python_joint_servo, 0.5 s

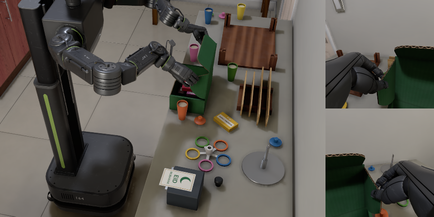R joints 104 46 -110 122 32 -76 144, 574 -146 192, 52 36 -78, 71 -69 16, 0, tips 15 34 104, 17 49 106, 3 42 105, -10 40 102, -23 41 92. L joints 69 40 -69 116 23 -82 114, 594 95 193, 46 -43 -78, -81 -57 -16, 0, tips 15 -35 105, 17 -50 106, 3 -43 105, -10 -38 101, -23 -41 92. Torso joints 710. Base. Camera 664 -1465 1257, -12 72 -68, 99 16 0
right.servo_j([1.813, 0.810, -1.928, 2.132, 0.564, -1.334, 2.513])
right.gripper.move(0.000)
right.move_thumb(0.015, 0.034, 0.104)
right.move_index(0.017, 0.049, 0.106)
right.move_middle(0.003, 0.042, 0.105)
right.move_ring(-0.010, 0.040, 0.102)
right.move_little(-0.023, 0.041, 0.092)
left.servo_j([1.201, 0.694, -1.204, 2.021, 0.409, -1.425, 1.998])
left.gripper.move(0.000)
left.move_thumb(0.015, -0.035, 0.105)
left.move_index(0.017, -0.050, 0.106)
left.move_middle(0.003, -0.043, 0.105)
left.move_ring(-0.010, -0.038, 0.101)
left.move_little(-0.023, -0.041, 0.092)
torso.move(0.710)
base.move(0.000, 0.000, 0.000)

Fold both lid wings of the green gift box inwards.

right.servo_j([1.813, 0.825, -1.928, 2.155, 0.558, -1.304, 2.503])
right.gripper.move(0.011)
right.move_thumb(0.015, 0.027, 0.105)
right.move_index(0.017, 0.056, 0.105)
right.move_middle(0.003, 0.051, 0.105)
right.move_ring(-0.010, 0.049, 0.102)
right.move_little(-0.023, 0.049, 0.092)
left.servo_j([1.260, 0.731, -1.278, 2.045, 0.455, -1.368, 2.040])
left.gripper.move(0.011)
left.move_thumb(0.014, -0.027, 0.105)
left.move_index(0.017, -0.056, 0.106)
left.move_middle(0.003, -0.050, 0.105)
left.move_ring(-0.010, -0.047, 0.101)
left.move_little(-0.023, -0.048, 0.092)
